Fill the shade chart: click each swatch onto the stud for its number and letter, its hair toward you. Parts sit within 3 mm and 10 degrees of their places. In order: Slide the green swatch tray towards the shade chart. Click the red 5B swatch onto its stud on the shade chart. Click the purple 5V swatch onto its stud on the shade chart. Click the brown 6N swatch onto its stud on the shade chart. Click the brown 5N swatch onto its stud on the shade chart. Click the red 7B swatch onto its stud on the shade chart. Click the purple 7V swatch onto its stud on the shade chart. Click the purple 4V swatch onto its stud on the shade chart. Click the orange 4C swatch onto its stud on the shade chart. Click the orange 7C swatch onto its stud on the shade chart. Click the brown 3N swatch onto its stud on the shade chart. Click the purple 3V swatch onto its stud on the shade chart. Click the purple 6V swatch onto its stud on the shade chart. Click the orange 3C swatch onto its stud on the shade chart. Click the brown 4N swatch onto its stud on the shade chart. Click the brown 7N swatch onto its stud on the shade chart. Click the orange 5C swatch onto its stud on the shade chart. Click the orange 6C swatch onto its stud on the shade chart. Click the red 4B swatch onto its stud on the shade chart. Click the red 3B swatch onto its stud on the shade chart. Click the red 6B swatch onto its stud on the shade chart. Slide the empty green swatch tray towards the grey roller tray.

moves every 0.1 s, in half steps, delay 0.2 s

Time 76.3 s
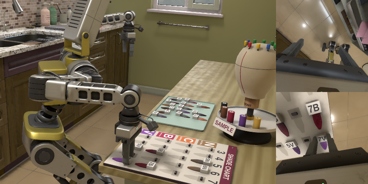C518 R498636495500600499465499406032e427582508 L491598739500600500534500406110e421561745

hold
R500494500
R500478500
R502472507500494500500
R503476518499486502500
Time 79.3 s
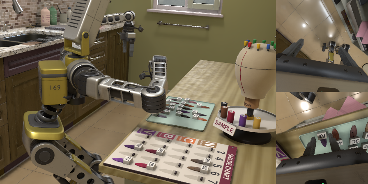C518 R527634605500600499539501592039e519596536 L491598739500600500534500406110e421561746

R498502499
R498508499502502499500
R500514500
R500518500
R500516500
R500508500
hold
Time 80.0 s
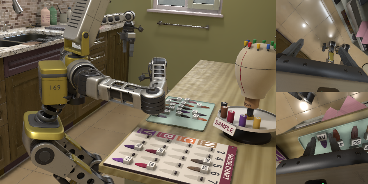C518 R527636605501600501540499592039e518598535 L491598739500600500534500406110e421561746

hold
R500500500500500500461
hold
hold
hold
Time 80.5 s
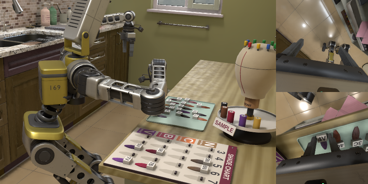C518 R527637605501600501540499592029e518598535 L491598739500600500534500406110e421561746

R500490500
R500474500
R499462496500506500500
R497462489499514502500
R493464473499530502500
R490470457500552500500
